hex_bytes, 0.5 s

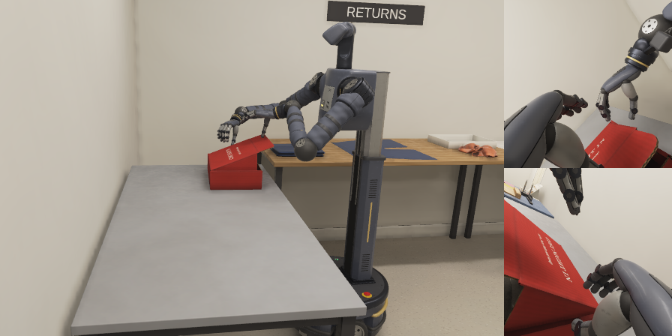R -99 440 2200, -9 87 -48, -46 -46 -76, 48, tips 15 15 124, 21 77 125, 4 79 125, -13 78 121, -28 81 109. L 17 357 2129, -50 85 16, 81 53 -26, 96, tips 15 12 123, 22 -106 124, 4 -106 126, -13 -107 121, -28 -103 103. Base. Camera 586, 1 25 97, 100 -3 0

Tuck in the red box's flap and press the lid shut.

65FA82916C166687527F2800800800800800800800800800800800800800800800856A279E491E7EE7EC000800800800800800800800800800800800800800800800800800800
